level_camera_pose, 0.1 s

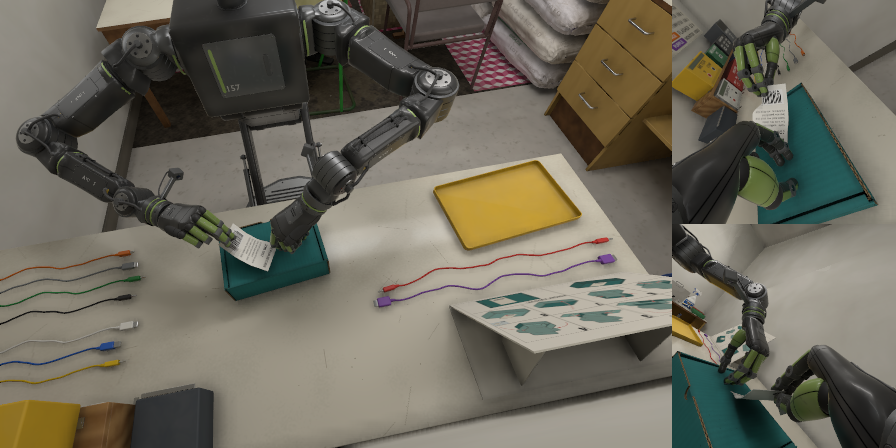R -263 616 346, 71 63 -32, 57 -78 -26, 0, tips 14 41 124, 24 49 125, 5 48 125, -10 43 56, -21 41 51. L -129 667 370, -1 100 0, 92 1 39, 23, tips 15 -28 124, 24 -66 125, 7 -66 125, -10 -40 66, -21 -39 59. Base. Camera 755, -4 85 52, 100 5 0
R434654336571563468557422474000t500500500i500500500m500500500r500500500l500500500 L468667343499600500592501539023t500500500i500500500m500500500r500500500l500500500 B500500500

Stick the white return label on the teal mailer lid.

Rt500515494i497491496m500494497 L468668343499600500592500539020t499497499
